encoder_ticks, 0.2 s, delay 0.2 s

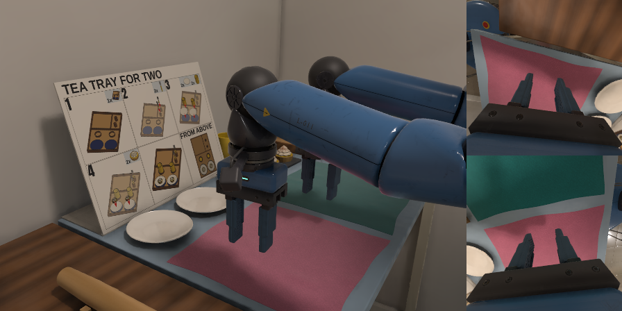R joints -9 12 88 0 -100 -77, 509 -148 78, 1 -1 -100, -100 7 -1, 42. L joints -15 17 82 0 -100 -74, 528 96 84, 0 0 -100, 100 2 0, 42. Torso joints 742. Base. Camera 254 577 411, 51 -80 -33, -84 -54 0
1943,2188,3054,2043,907,1176,42,1878,2245,2985,2049,916,1210,42,742,0,0,2048

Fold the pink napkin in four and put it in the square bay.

1929,2208,3023,2048,916,1168,42,1884,2241,2976,2050,928,1165,42,742,0,0,2048
